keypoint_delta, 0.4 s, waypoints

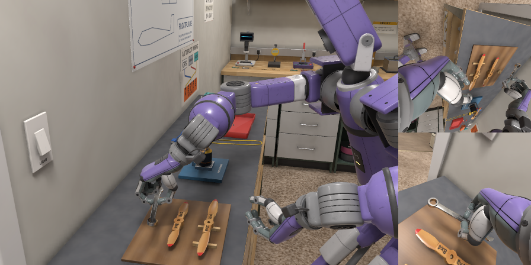R -108 496 805, -5 100 -6, -100 -5 -2, 2, tips 18 34 106, 19 57 108, 7 45 65, -10 42 58. L 123 433 692, -54 0 84, 0 -100 0, 21, tips 15 -29 124, 23 -64 125, 6 -65 125, -10 -40 66. Base. Camera 583, 0 35 94, 100 -1 0

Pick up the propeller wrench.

R513487518493501519507502500t500502498i500496499m500500500r500500500 L500500500500497500500506500t500501500i500499500m500499500r500500500 B500500500
